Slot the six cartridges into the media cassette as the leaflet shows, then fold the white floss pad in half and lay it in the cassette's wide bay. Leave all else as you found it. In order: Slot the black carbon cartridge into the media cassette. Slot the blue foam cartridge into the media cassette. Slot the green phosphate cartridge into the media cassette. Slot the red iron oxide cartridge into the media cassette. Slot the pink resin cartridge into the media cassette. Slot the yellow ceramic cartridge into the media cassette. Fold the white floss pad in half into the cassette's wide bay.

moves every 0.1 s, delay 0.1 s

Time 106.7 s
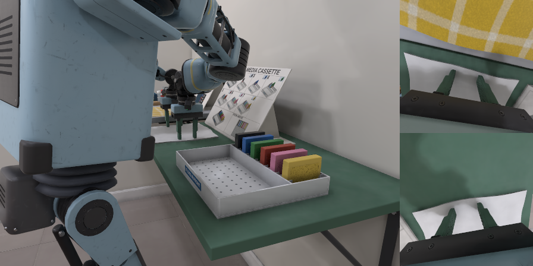C515 R491573503500600500406500467050e522498435 L473572554500600500594500533050e402494536

hold
R500503500500500500490 L500503500500500500490
R499503501500500500490 L500503501500500500490
R499503501500500500490 L499503502500500500490
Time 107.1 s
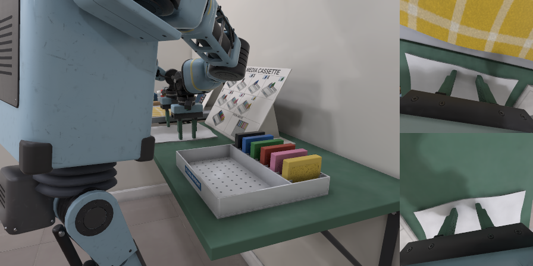C515 R491573503500600500406500467041e521498435 L473572554500600500594500533041e402494536

R499503501500500501490 L499503502500500500490
R499502501499500501490 L499503502500500500490
R500503501499500500490 L499503501500500500490
R500503501500500500490 L499503501500500500490
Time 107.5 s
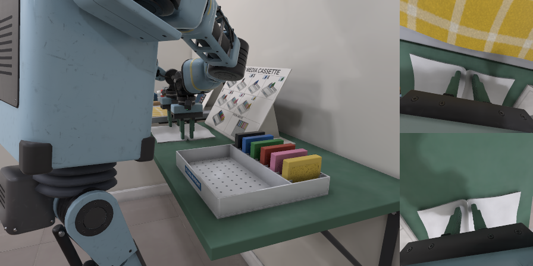C515 R491573503500600500406500467023e521498435 L473572554500600500594500533024e402494536

R500503501500500500490 L499503501500500500490
R500503500500500500492 L499503501500500500491
R500503500500500501493 L500503501500500500493
L500503501500500500495
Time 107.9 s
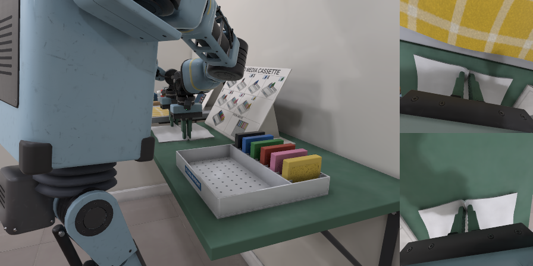C515 R490573503500600500406500466008e521498435 L472572554500600500594500533007e402494536

R501503500500501500500
hold
hold
R501493500 L500493501
